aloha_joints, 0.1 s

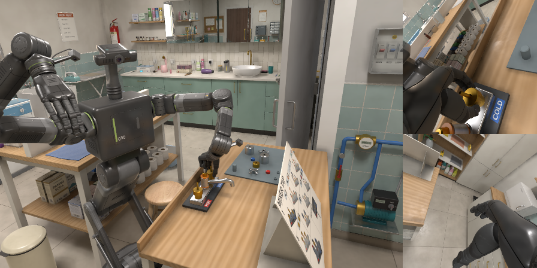R joints 139 65 -84 100 -82 105 -144, 369 -342 464, 0 0 -100, 100 0 0, 96, tips 15 -12 123, 21 106 124, 4 106 125, -13 107 122, -28 104 102. L joints 98 34 -113 92 119 -104 -144, 372 214 71, -5 1 -100, 95 -32 -5, 32, tips 16 -23 124, 24 -71 125, 6 -71 126, -10 -43 56, -22 -42 51. Torso joints 329. Base. Camera 1116 -592 703, -65 66 -37, 72 69 -4
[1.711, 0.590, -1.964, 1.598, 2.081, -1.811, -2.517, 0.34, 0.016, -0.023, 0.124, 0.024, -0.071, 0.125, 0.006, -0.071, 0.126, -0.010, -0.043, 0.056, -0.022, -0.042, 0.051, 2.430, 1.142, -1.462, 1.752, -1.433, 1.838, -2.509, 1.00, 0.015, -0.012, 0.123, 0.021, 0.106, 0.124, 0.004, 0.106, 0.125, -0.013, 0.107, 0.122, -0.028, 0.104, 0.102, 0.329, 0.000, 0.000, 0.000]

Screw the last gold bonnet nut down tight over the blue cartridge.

[1.713, 0.586, -1.966, 1.599, 2.079, -1.813, -2.510, 0.33, 0.016, -0.022, 0.124, 0.024, -0.071, 0.125, 0.006, -0.071, 0.126, -0.010, -0.043, 0.056, -0.022, -0.042, 0.051, 2.430, 1.143, -1.462, 1.751, -1.434, 1.838, -2.510, 1.00, 0.015, -0.012, 0.123, 0.021, 0.106, 0.124, 0.004, 0.106, 0.125, -0.013, 0.107, 0.122, -0.028, 0.104, 0.102, 0.329, 0.000, 0.000, 0.000]
